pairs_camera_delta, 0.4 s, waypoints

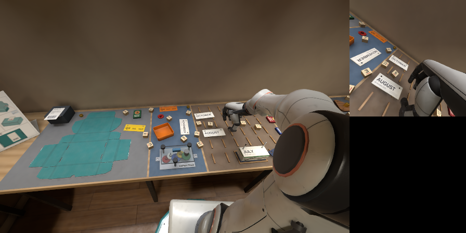R 308 47 765, 0 73 68, -9 -68 73, 34, tips 22 28 162, 22 105 164, 9 62 105, -14 57 94, -31 56 84. Base. Camera 1433, 0 -72 -69

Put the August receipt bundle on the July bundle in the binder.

position x=-1 y=+14 z=+18 rotation rx=+0.9 ry=+0.0 rz=+0.2 grip=+1 thumb thumb_x=+0 thumb_y=+0 thumb_z=+0 middle middle_x=+0 middle_y=+0 middle_z=+0 ring ring_x=+0 ring_y=+0 ring_z=+0 little little_x=+0 little_y=+0 little_z=+0 | base forward=+0 left=+0 turn_left=+0.0
